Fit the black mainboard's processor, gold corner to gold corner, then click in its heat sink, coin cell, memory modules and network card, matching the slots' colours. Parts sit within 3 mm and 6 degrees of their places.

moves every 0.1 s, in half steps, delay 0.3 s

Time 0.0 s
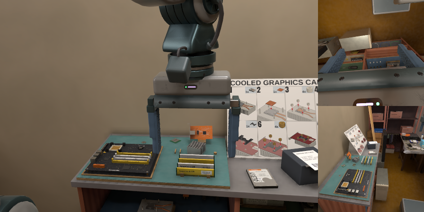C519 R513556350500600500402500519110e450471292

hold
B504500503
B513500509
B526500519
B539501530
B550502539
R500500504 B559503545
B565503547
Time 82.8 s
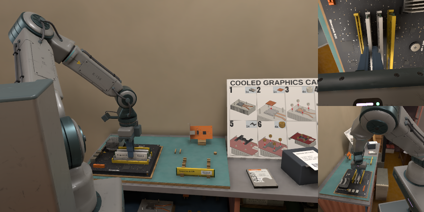C519 R468628478501600500517500599005e409508450

R500500500500500500505
hold
hold
hold
hold
R500474498
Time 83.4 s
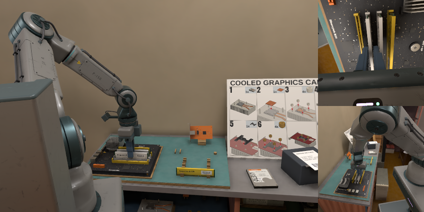C519 R468627479501600500517500599010e409508450

R506452496
R530448484
R558468472e532484500
R584490465e554494518
R594504461500500500510e568502527
R596512457e578506529
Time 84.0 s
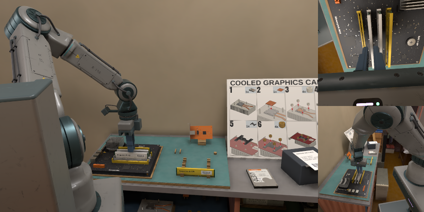C519 R470620478501600500517500599010e409504447

R596512457e578510529
R596512457e580512527
R596512459e584516523
R596512457e584518519
R596510459e584520517
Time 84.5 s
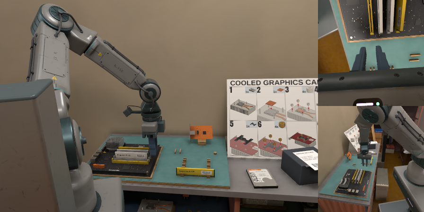C519 R493620467501600500517500599020e426504452

R590512461e582520513
R580514465e574520509
R560516472e556520506
R538516482e538518506
R518510494
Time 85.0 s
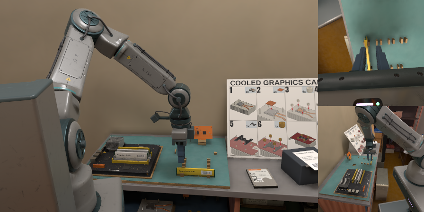C519 R517623457500600500517500599020e447508457

hold
hold
hold
R500514500
R500526500
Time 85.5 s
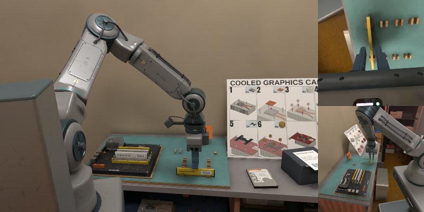C519 R526626453500600500517500599020e456512458

R500532500
R500526500
hold
R500506500
hold
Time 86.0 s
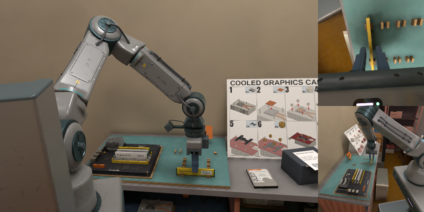C519 R526630453500600500517500599020e458514459

R500500500500500500480
hold
hold
hold
hold
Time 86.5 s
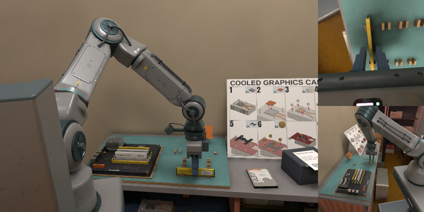C519 R526633453501600500517500599020e459515460

hold
R498482500
R490464502
R470448510
R446446518e434462483
R424454527e416464483
R410470531e412470481
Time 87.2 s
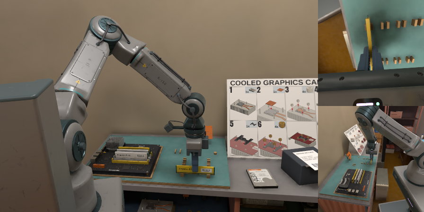C519 R525630453501600500517500599005e457512459

R402486533e414476481
R400496535e416484481
R400502537e418490481
R400506535e422494479
R400506535e424494477
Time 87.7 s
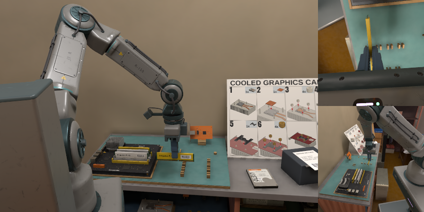C519 R506619459501600500517500599005e437504454

R402506535e426496475
R408506533e432500475
R416508529e440504478
R438510522e456506486
R460514516
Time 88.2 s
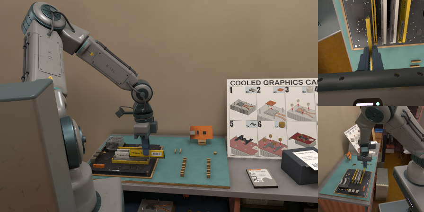C519 R481620469501600500517500599005e417502449

R482510508
hold
hold
hold
R502504500
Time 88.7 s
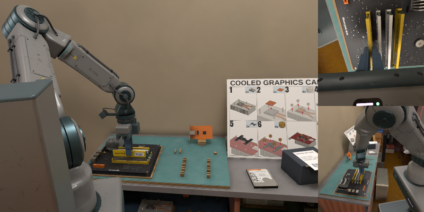C519 R467623474501600500517500599005e407504446

R502508498
R502510498
R500510500
R500508500
R500508500
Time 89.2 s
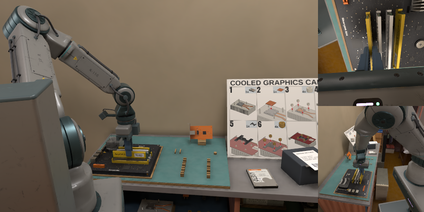C519 R467624474501600500517500599005e408504446

R500508500
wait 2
R500510500
R500514500
R500518500
R500516500
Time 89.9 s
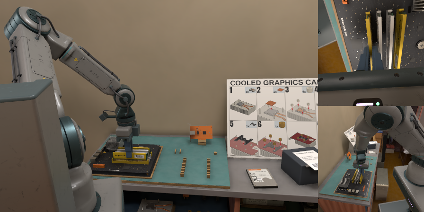C519 R467625474501600500517500599005e408505447

R500520500
R500522500
R500526500
R500528500
R500530500
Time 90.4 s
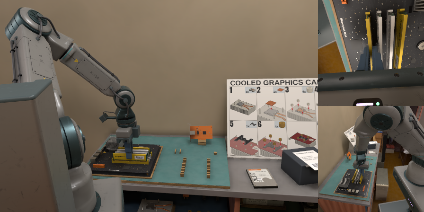C519 R467626474501600500517500599005e409505448

R498526500
hold
hold
R500512500
R500500500
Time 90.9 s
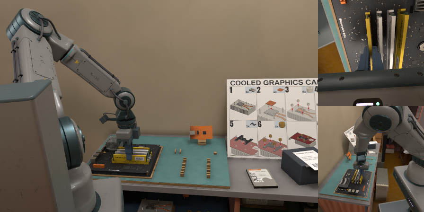C519 R467627474501600500517499599005e409506449

R500496500
hold
hold
R500498500500500498510
R500500500500500498505
hold
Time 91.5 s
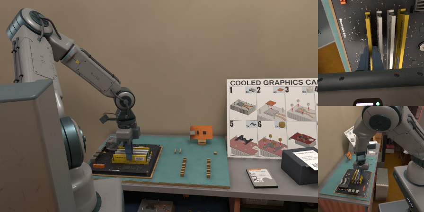C519 R467627474501600500517500599005e409506448

hold
hold
hold
hold
hold
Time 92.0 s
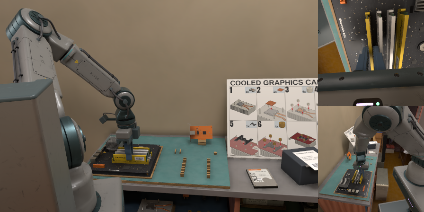C519 R467627474502600500517500599010e408506448

R500474498
R504448500e490474472
R520428510e496474474
R542430524498500500500
R570446543494500498500
R588466553492500498508
R596484559492500496500
